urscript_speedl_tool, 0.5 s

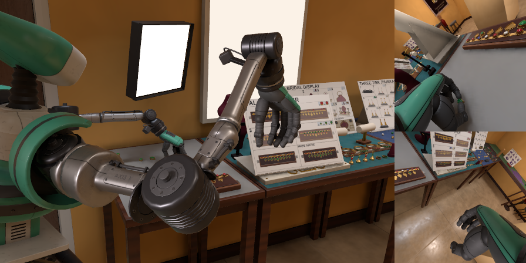R 162 262 747, -13 98 -13, 70 19 69, 36, tips 15 21 124, 21 72 125, 4 72 125, -12 73 122, -27 75 109. L -82 583 1371, 7 100 -1, -99 7 14, 2, tips 18 -33 106, 18 -58 108, 7 -43 68, -10 -40 61, -21 -39 55. Base. Camera 600, 1 31 95, 100 -2 0

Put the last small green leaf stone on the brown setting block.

speedl(in_tool([0.000, 0.000, 0.000, 0.00, 0.00, 0.00]), a=5) # right
rq_move(159) # right
set_thumb([0.000, 0.000, 0.000]) # right
set_index([0.000, 0.000, 0.000]) # right
set_middle([0.000, 0.000, 0.000]) # right
set_ring([0.000, 0.000, 0.000]) # right
set_little([0.000, 0.000, 0.000]) # right
speedl(in_tool([0.144, -0.180, -0.030, -0.01, -0.06, -0.93]), a=5) # left
rq_move(255) # left
set_thumb([0.000, 0.000, 0.000]) # left
set_index([0.000, 0.000, 0.000]) # left
set_middle([0.000, -0.002, 0.000]) # left
set_ring([0.000, -0.002, -0.002]) # left
set_little([-0.001, -0.002, -0.001]) # left
set_base([0.000, 0.000, 0.000])
